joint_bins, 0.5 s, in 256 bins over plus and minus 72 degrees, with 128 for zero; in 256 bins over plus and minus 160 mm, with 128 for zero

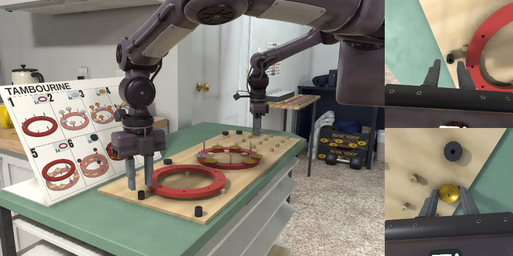R joints 101 58 -125 88 -64 7 89, 493 -382 27, 0 0 -100, 50 -86 0, 39. L joints 101 58 -119 91 -70 5 98, 492 356 52, 0 0 -100, -42 -91 0, 30. Torso joints 768. Base. Camera 24 887 334, 51 -83 -22, -85 -52 0

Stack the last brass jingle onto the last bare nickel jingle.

140 126 132 137 115 131 137 68 128 128 128 128 128 128 128 70 129 128 128 128
